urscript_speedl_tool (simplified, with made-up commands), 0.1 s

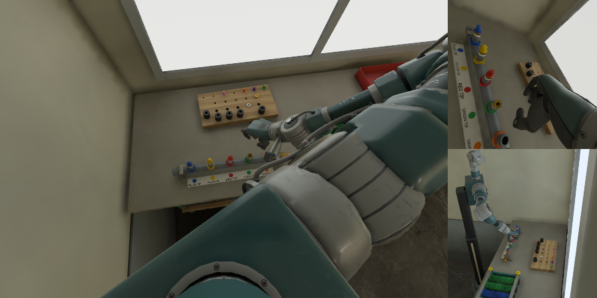R 114 616 303, 2 100 4, -77 -1 63, 18, tips 17 24 106, 17 70 108, 6 43 74, -10 39 64, -21 39 58. Base. Head -34 66. Camera 755, 0 91 41, 100 0 0

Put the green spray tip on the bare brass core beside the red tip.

speedl(in_tool([-0.215, 0.112, 0.031, 0.05, 0.03, 0.43]), a=5)
rq_move(207)
set_thumb([0.000, 0.000, 0.000])
set_index([0.000, 0.000, 0.000])
set_middle([0.000, 0.000, 0.000])
set_ring([0.000, 0.011, 0.005])
set_little([0.000, 0.000, 0.000])
set_base([0.000, 0.000, 0.00])
set_head([0.00, 0.00])
